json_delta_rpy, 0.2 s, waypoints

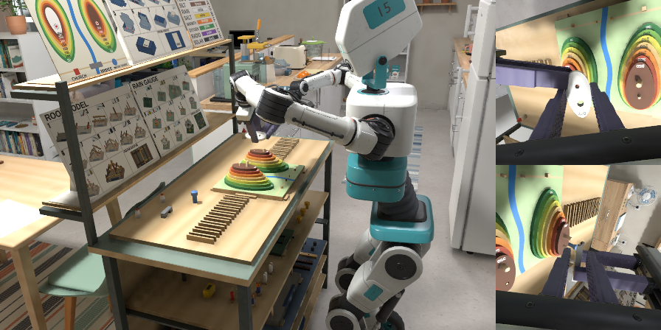R 446 -28 1064, 31 82 -48, 3 50 87, 26. L 476 -6 1061, -3 -49 -87, 5 87 -49, 39. Base. Camera 8 1482 1574, 30 -88 -38, -95 -31 -4

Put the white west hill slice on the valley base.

{"right": {"position": {"x": -3.8, "y": -26.0, "z": 7.3}, "rotation": {"roll": -1.6, "pitch": 0.8, "yaw": 0.5}}, "left": {"position": {"x": 2.7, "y": 5.5, "z": -2.8}, "rotation": {"roll": 2.3, "pitch": -5.1, "yaw": -12.1}, "grip": 0.23}, "base": {"forward": 0.1, "left": 0.0, "turn_left": 0.0}}
